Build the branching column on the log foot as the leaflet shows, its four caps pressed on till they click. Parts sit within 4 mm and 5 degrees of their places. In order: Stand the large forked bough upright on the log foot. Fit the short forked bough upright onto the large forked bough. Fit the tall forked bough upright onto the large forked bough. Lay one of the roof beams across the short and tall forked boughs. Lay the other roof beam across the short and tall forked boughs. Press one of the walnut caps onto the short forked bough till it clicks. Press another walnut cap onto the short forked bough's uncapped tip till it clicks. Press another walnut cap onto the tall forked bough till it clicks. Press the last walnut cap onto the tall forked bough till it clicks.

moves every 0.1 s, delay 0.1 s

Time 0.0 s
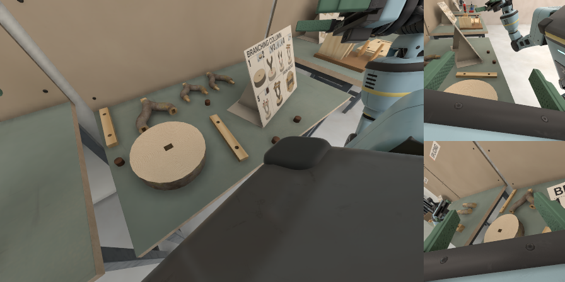C552 R551517350402507521522542588110e611584308 L438526279590507543541522411110e388572196 E459551

hold
R500498500 L500498500
R501492499e503492498 L500492500e503495503
R501484499e504484497 L501484499e505489504
R501478499e504478498 L501478499e505483504
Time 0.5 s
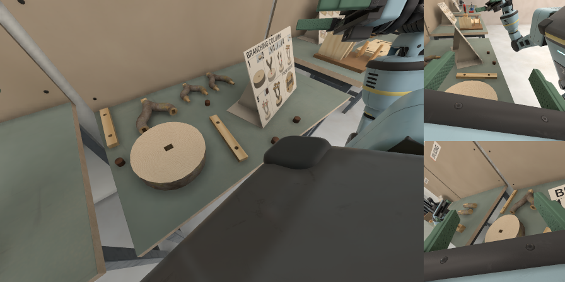C552 R550516350402507521522542588110e611583308 L438526280590507543541522411110e388572198 E459551

R500475500500500500500e505475499 L500475500e504480505
R500476500e505475499 L500475500e503479504
R500479500e503479499 L500479500e503480502
R500479500e502479499 L500479500501500501500e503480502
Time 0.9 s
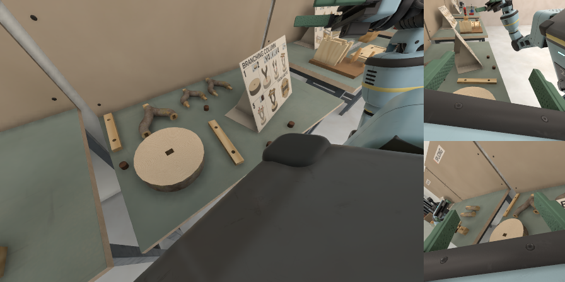C552 R549515352402507521521542588110e612582309 L436524281590507543541522411110e388573201 E459551

R500479500e502479499 L500479500e503480501
R500479500e502479499 L500479500500500500500e503480501
R500480500e502480499 L500480500e503481501
R500481501e501481499 L500481500e503482500
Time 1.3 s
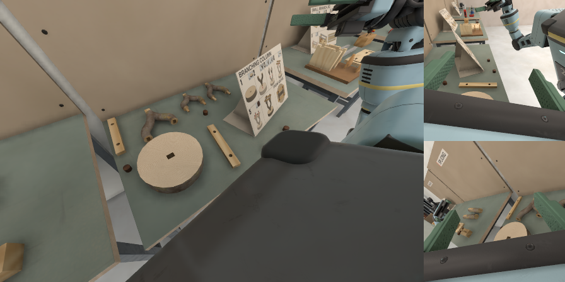C552 R547515353402506521521542588110e611581311 L435524283590507543540522411110e388573203 E459551

R499481501e502480499 L500481500e503481500
R499483501e502481497 L500483501e504482500
R499489501e500486495 L500490501e505487498
Re500494496 L499497501499500499500e504495499
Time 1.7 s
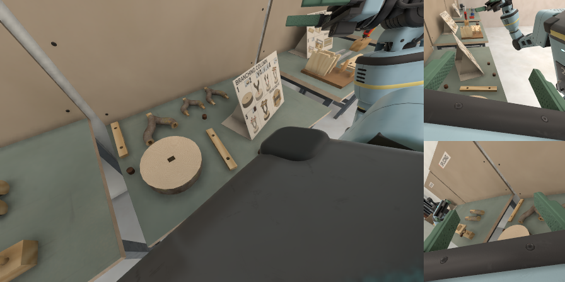C552 R545517356402507521521542588110e610583312 L433526286590507543540522411110e388575205 E459551

L499501501
R500500500
hold
hold
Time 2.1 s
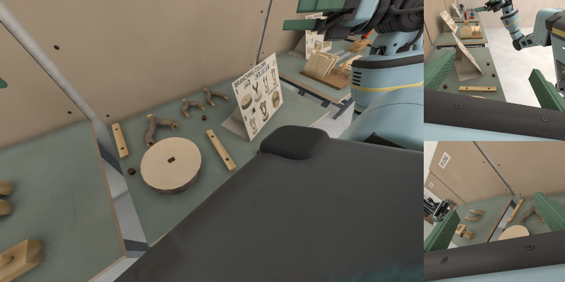C552 R545518356402507521522542588110e610583312 L432527286590506543541521411110e388576205 E459551

R489510503500501497500
R476523507500503494495
R466533511499504492500
R460538513499505491496
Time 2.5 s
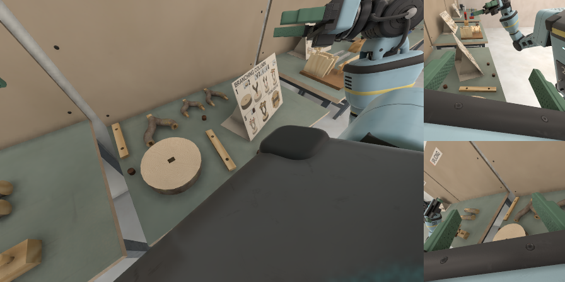C552 R536527359404514524528541587105e610584311 L432527286590507543541521411110e388575205 E459551

R458540513499506490500
R457541513500506489496
R457542514500506489500
R457542514499505489497
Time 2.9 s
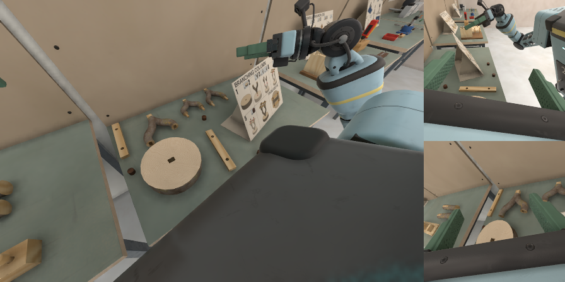C552 R517545365410529532541536584097e612580312 L432527286590507543541521411110e388575205 E459551

R460539513499505490500
R463535512500505491496
R469530510500505492500e500454521
R477524509500504494500e496463518
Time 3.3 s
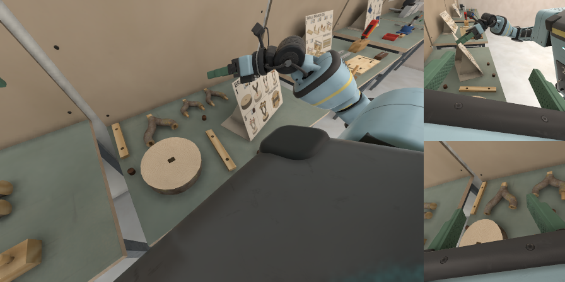C552 R500561371417542537552531580090e612564321 L432527286590507543541521411110e388575205 E459551

R482520508500503495500e487494514
R482518508500503496500e476520513
R478522509499503495497e468531513
R470531512499504492500
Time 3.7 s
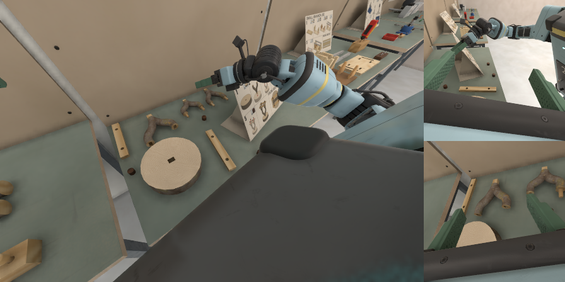C552 R492570374422548540557527577087e603568327 L432527286590507543541521411110e388576205 E459551

R462538515500505490496
R458541516499506489500
R458542516499506489500
R459542516500506489500
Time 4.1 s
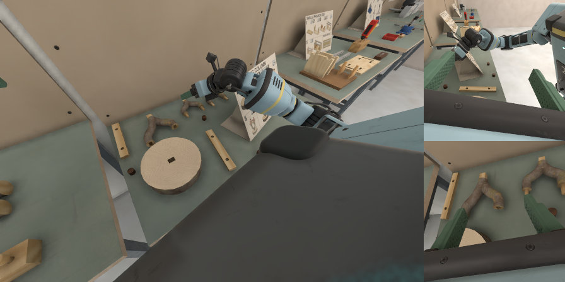C552 R474587381434560545567519572083e578582333 L432527286590507543541521411110e388575205 E459551

R461542516500506489500
R461542517499506489500
R462541517499506490497
R465538515500505491500
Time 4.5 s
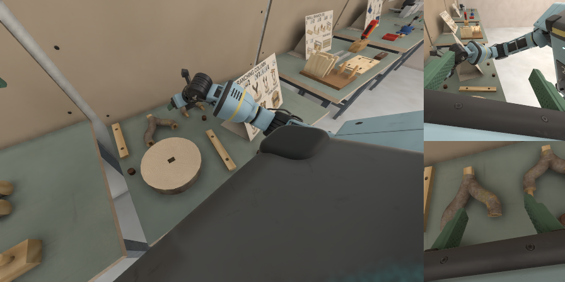C552 R456606389449570549575508566080e553587333 L432527286590507543541521411110e388575205 E459551

R470533513500505492500
R477525510500504493500
R485517507500503495500
R493509504
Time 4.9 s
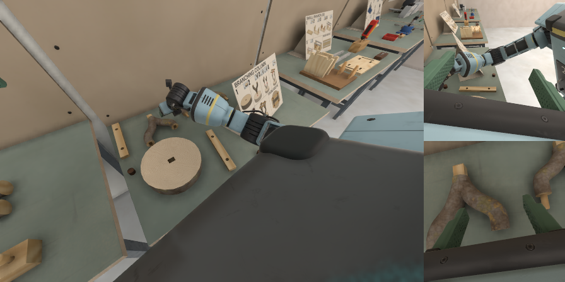C552 R445617393459575552578500562080e537585331 L432527286590507543541521411110e388575205 E459551

hold
hold
hold
hold
R502512498500500500489
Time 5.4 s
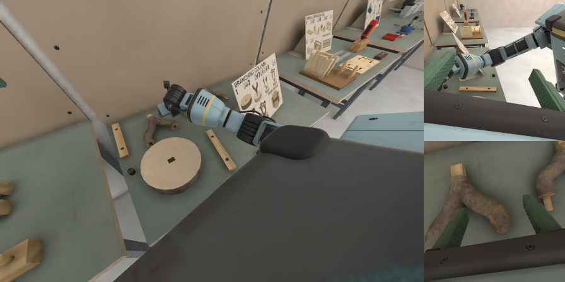C552 R445618393460576552579500562080e536585331 L432527286590507543541521411110e388575205 E459551

R503524496500500500475
R504530495499500501500
R504529496
R503526496
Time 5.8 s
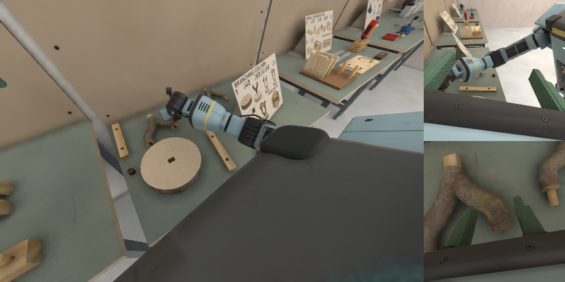C552 R446627392459576551579501562055e538590329 L432527286590507543541521411110e388576205 E459551

R501521497
R501518498
R501516499
R501510499
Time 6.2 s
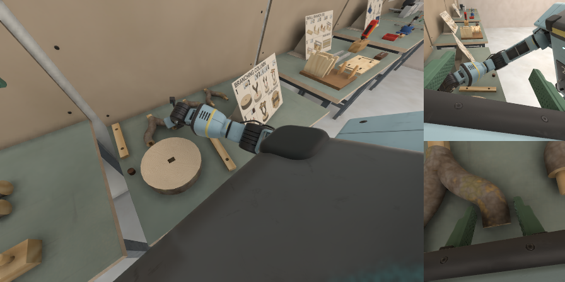C552 R447637391459576551579501562055e538593326 L432527286590507543541521411110e388575205 E459551

hold
hold
R500499501500500500460
R500499501500500500460
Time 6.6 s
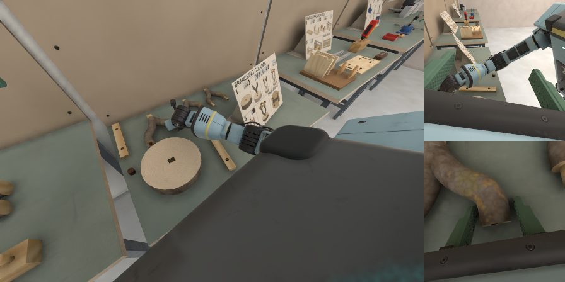C552 R447638391459575551579501562055e538593326 L432527286590507543541521411110e388575205 E459551

R500500500500500500460
R500500500500500500490
R500500500500500500490
R500500500500500500490
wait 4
R500485500
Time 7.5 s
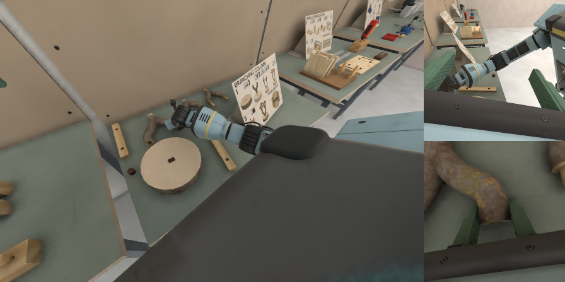C552 R447638391459575551579501562041e538593326 L432527286590507543541521411110e388575205 E459551

R500468499501499499500
R497454495503494499500
R496450488506488497500
R496453483510482495500
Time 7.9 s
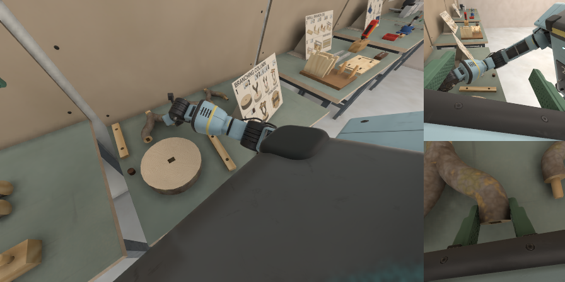C552 R447624389458575551574497567041e541588330 L432527286590506543541521411110e388575205 E459551

R495460479512478494500
R495467477513476493500
R495469476514476492500
R496472476514477492500
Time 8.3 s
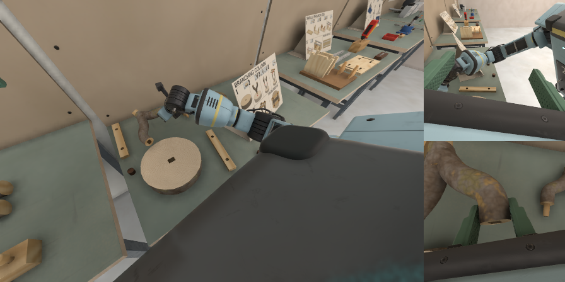C552 R445608379450571549547475585041e547583335 L432527286590506543541521411110e388576205 E459551

R496475476514477491500
R497478476515477490500
R497479475515478491500
R498481476515479490500
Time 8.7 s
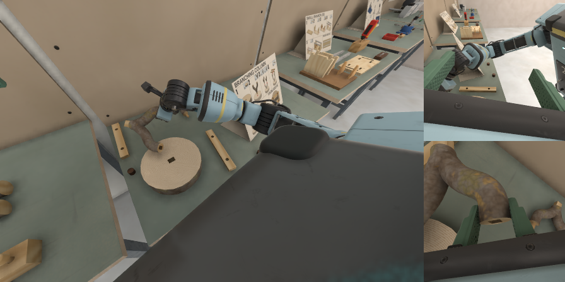C552 R444598369444569546510450586041e550577338 L432527286590506543541521411110e388576205 E459551

R498482477516479490500
R498483477516479489500
R498484477516480489500
R498485477516481488500
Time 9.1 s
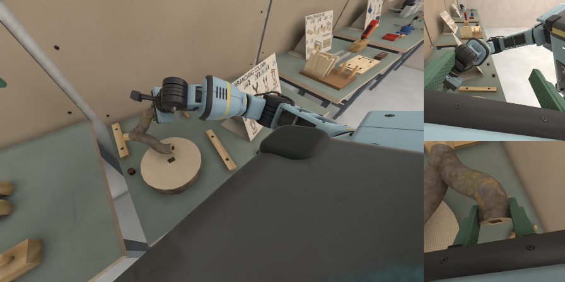C552 R443590358441567545474432569041e550571341 L432527286590507543541521411110e388576205 E459551

R499486477516481488500
R499485477516481488500
R499486477516482487500
R499487477517482486500
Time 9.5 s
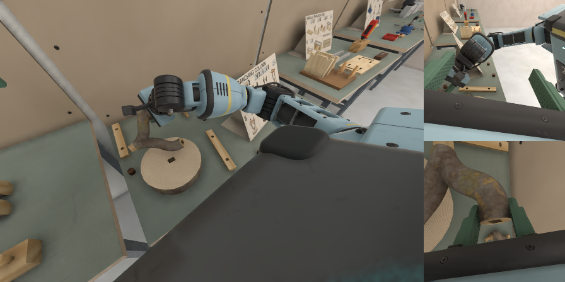C552 R442584348441568545444426538041e547564343 L432527286590507543541521411110e388576205 E459551

R499488477517482486500
R499489478517483486500
R499491478517484485500
R499492478517484485500
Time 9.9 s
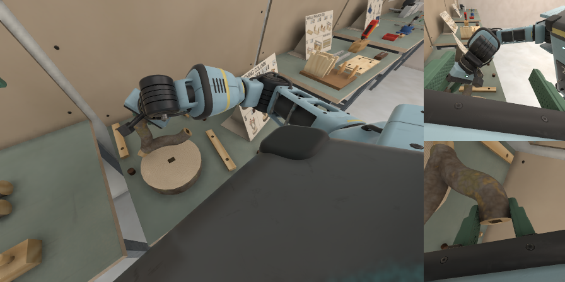C552 R442579338444568548423436501041e540556344 L432527286590507543541521411110e388576205 E459551

R500494478517484484500
R500497479517485483500
R500500479517486483500
R500503478517486483500
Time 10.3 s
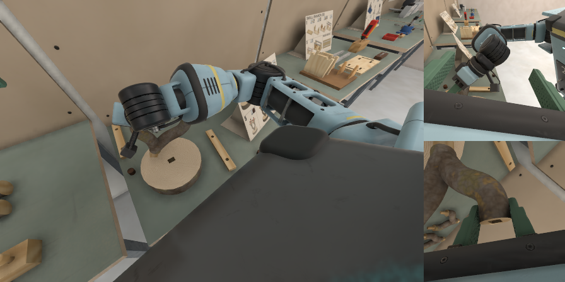C552 R442578329450568553414462467041e532549343 L432527286590507543541521411110e388575205 E459551

R500506478517487482500
R500508481516488483500e475481491
R500509484514490486500e478475491
R501512490509494491500e485485493
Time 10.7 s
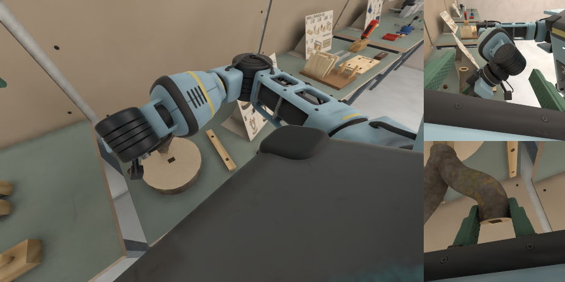C552 R442581320456566561417495445041e521541339 L432527286590507543541521411110e388575205 E459551

R501514495504497495500
R501511499
R500506499
R500503499501500499500
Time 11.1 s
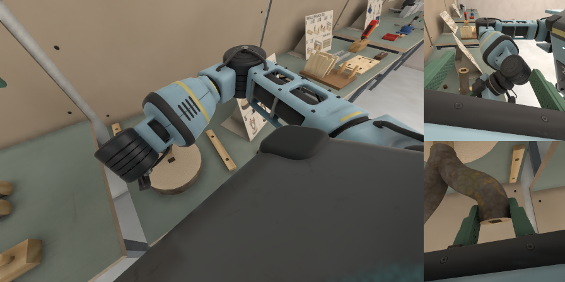C552 R442586318457565563419503441041e520542338 L432527286590507543541521411110e388575205 E459551

hold
hold
hold
R501500501497503498500
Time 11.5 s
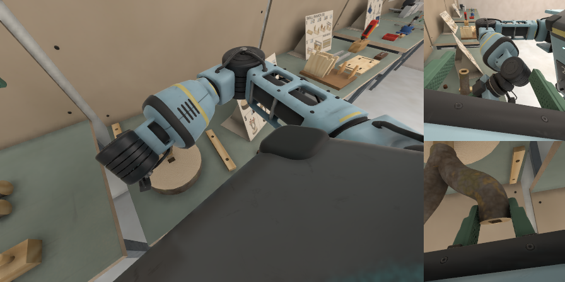C552 R442587318457565563419504441041e519542338 L432527286590507543541521411110e388575205 E459551

R501500501495505497500
R500501501495505497500
R500500501496504497500
R501500500497502498500
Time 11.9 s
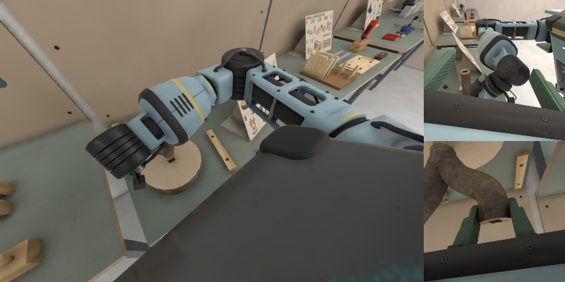C552 R442587319465572560415503447041e518542338 L432527286590507543541521411110e388575205 E459551

R500499500499501499500
hold
hold
hold
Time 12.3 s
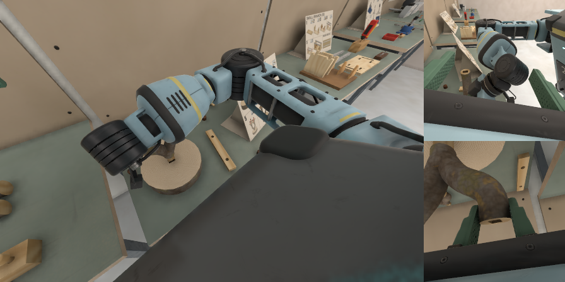C552 R442587319466573559415503447041e518542338 L432527286590507543541521411110e388575205 E459551

R501501500
R501503500500500499500
R501505500
R500505500
R500505499
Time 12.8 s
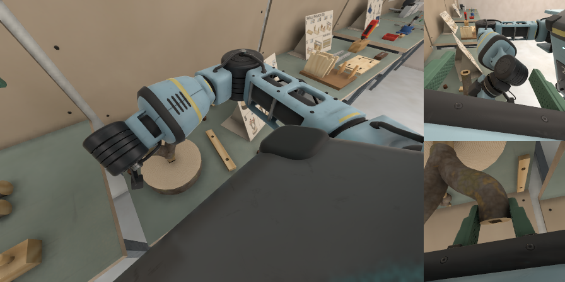C552 R442589319466573559415503447041e518543338 L432527286590507543541521411110e388575205 E459551

R500505499
R501505500
R501505500
R501505500
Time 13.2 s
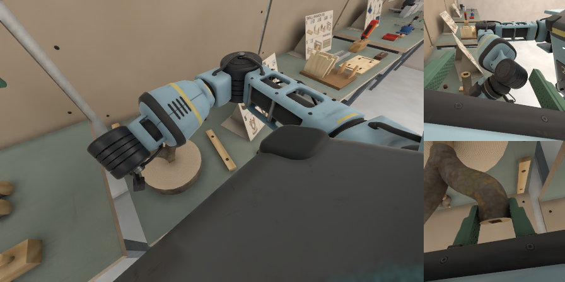C552 R442591319465573559415502447041e518545338 L432527286590507543541521411110e388575205 E459551

R500505500500501499500
R500505500
R501505499
R501505499
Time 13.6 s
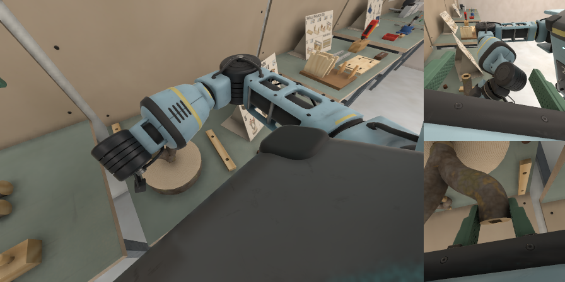C552 R442594319466573559415503448041e518546337 L432527286590507543541521411110e388575205 E459551

R501505499
R500505500
R500505500
R501505500
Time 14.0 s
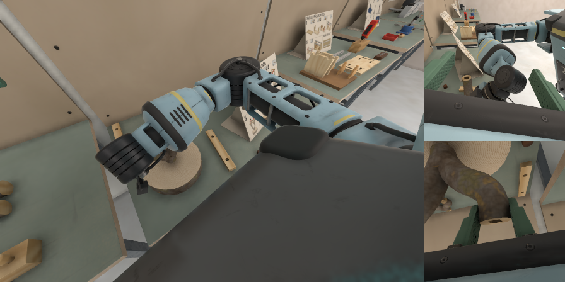C552 R442596319466573559415503448041e518547337 L432527286590507543541521411110e388575205 E459551

R501505499
R501504499
R501504500
R501505500
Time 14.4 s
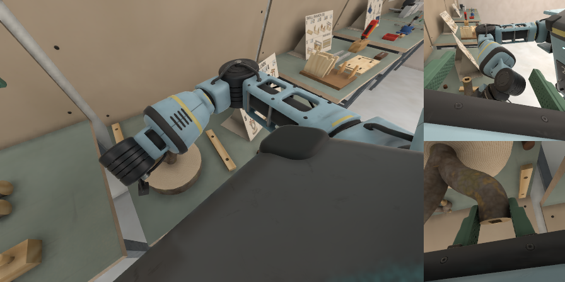C552 R442598319466573560415503448041e518548337 L432527286590507543541521411110e388575205 E459551

R500499500500500499500
hold
hold
hold
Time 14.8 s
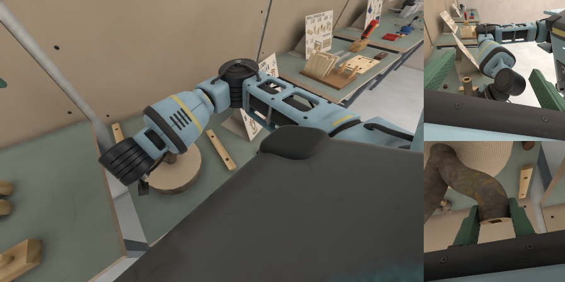C552 R442598319466573559415503448041e518548337 L432527286590507543541521411110e388575205 E459551

hold
hold
R501500500500500500518
hold
hold
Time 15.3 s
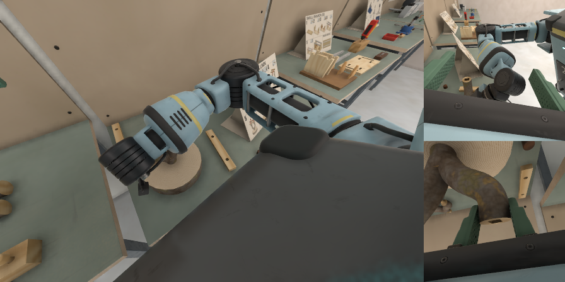C552 R442598319466573559415502448052e518548337 L432527286590507543541521411110e388575205 E459551

hold
R501498498
R506488490
R509478487498502502500e499486500
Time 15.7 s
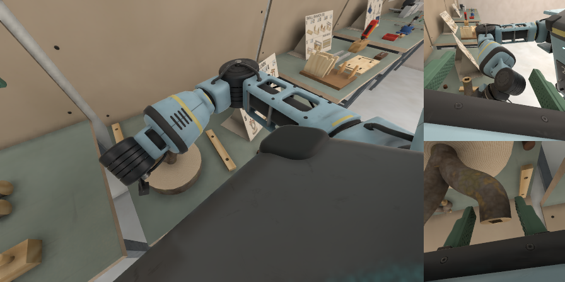C552 R443597318466573559415503448059e518547337 L432527286590507543541521411110e388576205 E459551

R508475503495509507500e507486504
R505478522492516512503
R502485534490520515500
R500489538489521516504
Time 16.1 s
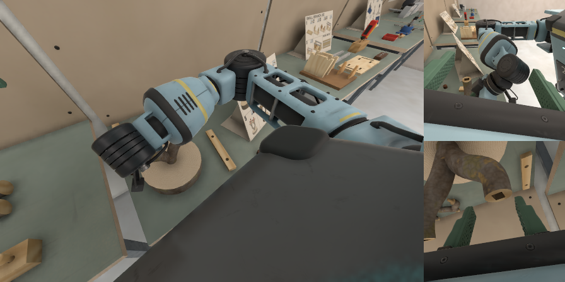C552 R446587322466574559408487463061e524544340 L432527286590507543541521411110e388575205 E459551

R499494538490521516500
R499496538490521516500
R500499539490521516500
R501500539490521516500
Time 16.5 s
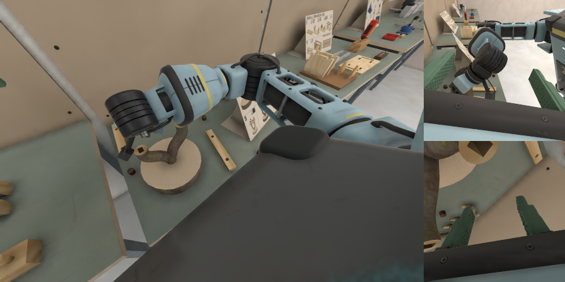C552 R445584339467575557408461498063e533548343 L432527286590507543541521411110e388575205 E459551

R501503537490521516500
R501503537490521516504
R502505537490521516500
R503507535490521516500
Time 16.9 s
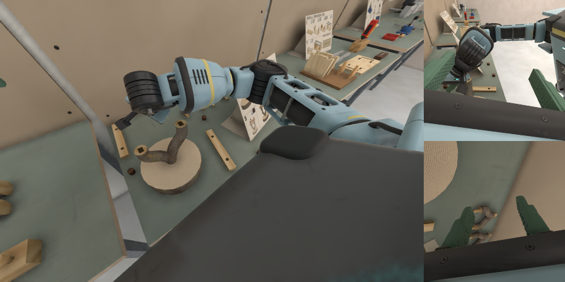C552 R446585355467576556425443534067e539553344 L432527286590507543541521411110e388575205 E459551

R504509534490521516500
R505511533490521516500
R506513532490521516500
R507514531490521516503
